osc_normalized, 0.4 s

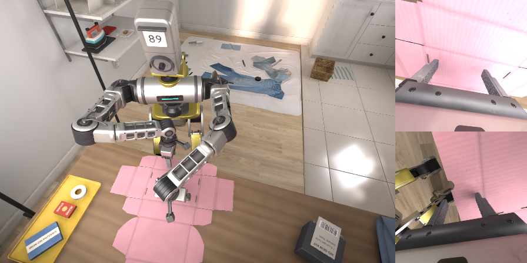R 291 -10 20, 6 -1 -100, 98 -21 6, 64. L 483 15 34, -28 6 -96, -20 -98 0, 102. Base. Camera 834 91 850, -65 3 -76, 5 100 0

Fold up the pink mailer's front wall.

[0.015, -0.005, 0.007, 0.014, 0.001, 0.000, -0.16, 0.031, -0.005, -0.104, 0.001, 0.000, -0.012, -0.85, 0.000, 0.000, 0.000]
